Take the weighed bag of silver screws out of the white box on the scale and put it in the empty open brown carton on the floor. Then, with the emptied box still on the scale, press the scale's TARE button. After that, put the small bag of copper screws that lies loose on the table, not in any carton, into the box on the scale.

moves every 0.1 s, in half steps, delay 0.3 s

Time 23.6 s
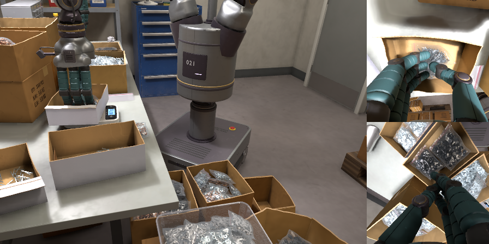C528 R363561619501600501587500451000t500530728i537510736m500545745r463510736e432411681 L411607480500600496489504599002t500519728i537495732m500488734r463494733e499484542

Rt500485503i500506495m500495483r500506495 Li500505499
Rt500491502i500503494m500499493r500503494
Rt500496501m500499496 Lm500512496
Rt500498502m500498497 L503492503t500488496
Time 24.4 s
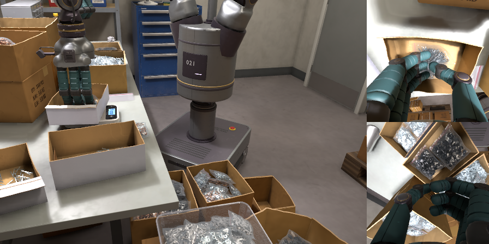C528 R363561619501600501587500451000t500499730i537518673m500520674r463518673e432411681 L411606480500600497489503599001t500518729i537496732m500489735r463496732e499483543

L504398501i500505498
Rt500501501m500498499 L502400500t500486494
Rm500499500 L502420500t500486494i500506498m500515494r500507497
L504446501t500485494
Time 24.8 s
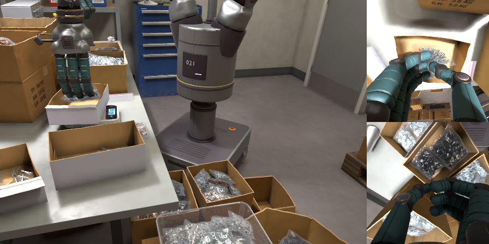C528 R363561619501600501587500451000t500499731i537518673m500519674r463518673e432411681 L411591480500600496489504599001t500518729i537497732m500488735r463497733e502474544

Rt500501500 L504474501
hold
hold
Lm500516494r500507497
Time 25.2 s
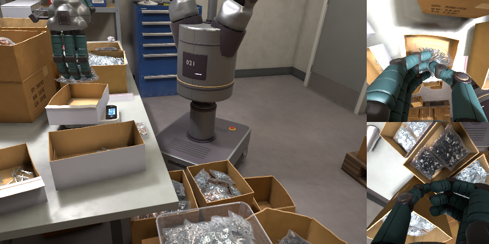C528 R363561619501600501587500451000t500499732i537518673m500518673r463518673e432411681 L411577480500600496489504599001t500518730i537498732m500488736r463498732e502471546

hold
Li500506498
L510494502t500484493
L533494506e528478488
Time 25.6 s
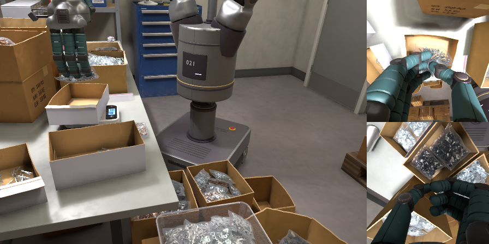C528 R363561619501600501587500451000t500500732i537518673m500518673r463518673e432411681 L411577480500600497489503599001t500517730i537499732m500488736r463499732e502471546

L563496512
L593496517501498502500
L610496521501496502500m500517493
L616498523i500505497
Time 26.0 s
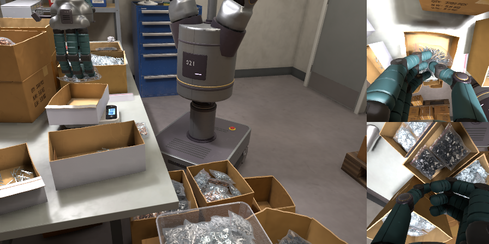C528 R363561618501600501587500451000t500500732i537518673m500518673r463518673e432411681 L417577481501600496489504599001t500517730i537499733m500488736r463499732e508464544

L614500524
L614506524504496499500
L612510524
L612518524503496497500
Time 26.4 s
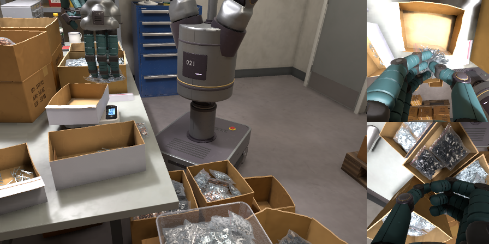C528 R363561619501600501587500451000t500500732i537518673m500518673r463518673e432411681 L440579486498600495487505599001t500517730i537500732m500488737r463500732e527445545

L609524527e559476496
L606532528504496499500e557482496
L604538528e548486496
L600544529e540490496
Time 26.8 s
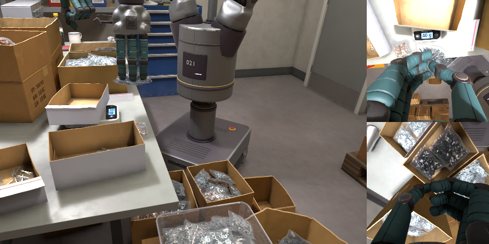C528 R363561619501600501587499451000t500500732i537518673m500518673r463518673e432411681 L463583491498600495485505599001t500517730i537500732m500487737r463500732e543435546

L596548530502498499500e532496494
L594554529502496499500e527500492
L591558531502496499500e521504489
L591560531500496498500e517508488
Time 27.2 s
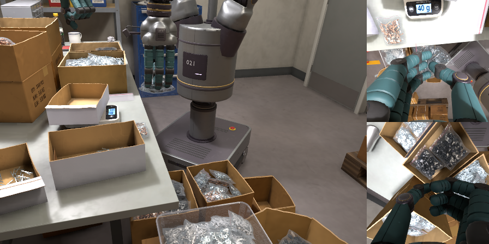C528 R363561619501600501587500451000t500500732i537518673m500518673r463518673e432412681 L484594497497600496483504598001t500517730i537500732m500487737r463500732e554430547

L589558532
L591558533502498499500
L591558531502496500500
L592560529
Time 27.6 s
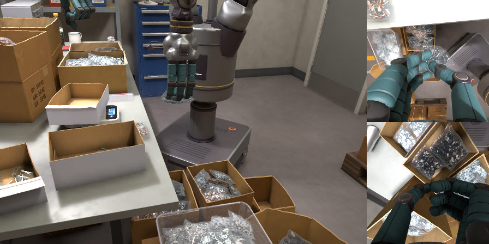C528 R363561619501600501587500451000t500500732i537518673m500518673r463518673e432412681 L503608504497600496481504598001t500516730i537500732m500487737r463500732e558430545

L589558530
L589558530500498498500
L590560528500496498500
L592560529500496498500
